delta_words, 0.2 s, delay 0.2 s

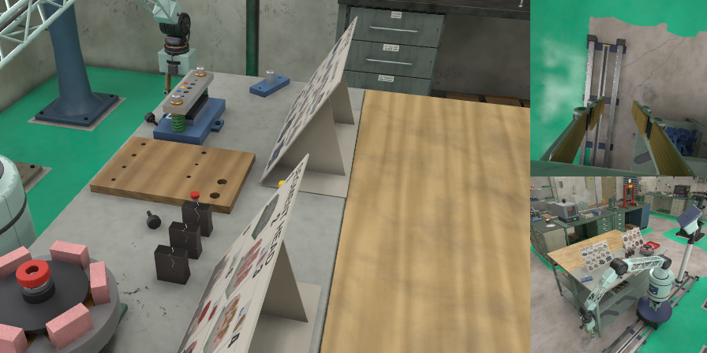R -305 934 1843, 0 100 0, 97 0 -23, 68. Base. Camera 1515, 1 56 83, 100 -2 0

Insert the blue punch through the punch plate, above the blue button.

R left 6 down 53 near 49 tipnear 5 ccw 8 tipleft 1 open 16
